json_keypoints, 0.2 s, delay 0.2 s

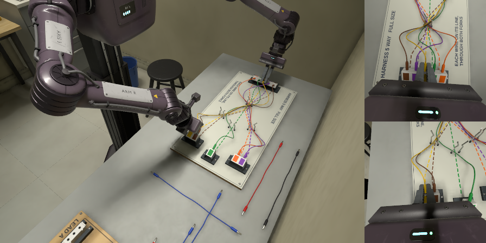R 411 -48 60, 0 52 -85, 100 0 0, 6. L 527 401 60, -1 -52 -85, -100 1 0, 6. Base. Camera 735 -578 772, -39 55 -74, 82 57 -1
{"right": {"points": [410.5, -110.8, 162.7, 398.1, -48.0, 60.4, 424.0, -48.1, 60.5]}, "left": {"points": [527.6, 463.2, 162.6, 513.9, 400.7, 60.3, 539.9, 400.5, 60.2]}, "base": [0.0, 0.0, 0.000]}

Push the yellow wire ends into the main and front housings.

{"right": {"points": [411.2, -106.2, 164.7, 401.6, -46.4, 60.6, 421.6, -46.6, 60.6]}, "left": {"points": [527.7, 459.4, 164.3, 517.4, 399.4, 60.4, 537.4, 399.2, 60.4]}, "base": [-0.1, 0.1, 0.000]}
